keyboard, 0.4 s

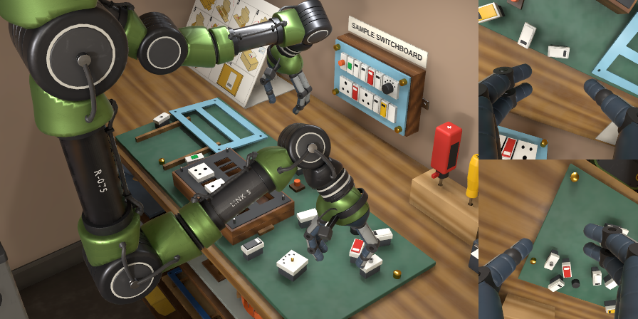R 135 840 848, 0 100 0, -91 0 42, 56, tips 0 -37 146, 12 36 147, -12 36 147. L 65 823 1361, 0 100 0, -81 0 59, 57, tips 0 38 145, 12 -37 147, -12 -37 147. Base. Camera 1006, -3 59 81, 100 6 0

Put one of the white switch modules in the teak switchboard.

L> f37 s1 x1
